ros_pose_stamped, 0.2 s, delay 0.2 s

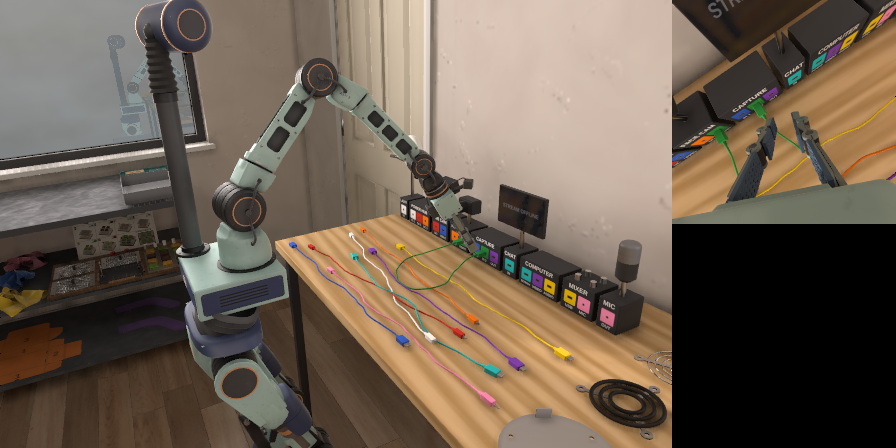R 644 -113 100, 47 -17 -87, -35 -94 -1, 29. Base. Camera -215 -1141 685, 37 85 -36, 90 -42 -6
pose: {position: {x: 0.6443, y: -0.1133, z: 0.0998}, orientation: {x: 0.950, y: -0.174, z: 0.255, w: 0.043}}
gripper: {position: 0.0289}
base: {forward: 0.0000, left: 0.0000, turn_left: 0.000}

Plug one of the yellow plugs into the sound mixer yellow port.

pose: {position: {x: 0.6200, y: -0.2137, z: 0.1016}, orientation: {x: 0.918, y: -0.302, z: 0.246, w: 0.079}}
